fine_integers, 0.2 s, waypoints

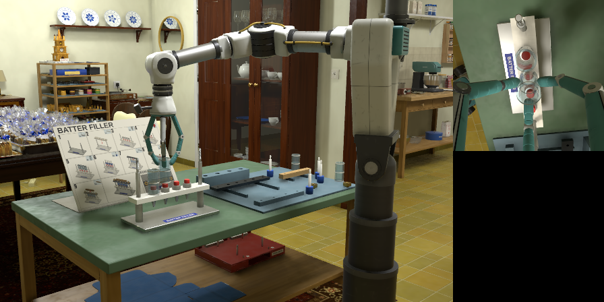R 619 39 181, 0 -1 -100, 50 -86 1, 30, tips 0 -21 199, 19 11 199, -19 11 200. Base. Camera -200 1322 507, 42 -89 -19, -90 -43 0
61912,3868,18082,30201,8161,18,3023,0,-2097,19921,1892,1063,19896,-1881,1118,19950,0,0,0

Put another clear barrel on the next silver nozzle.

61878,3829,17166,30268,8181,-118,1540,0,-1099,19578,592,463,19496,-481,18,19350,-13,3,-1
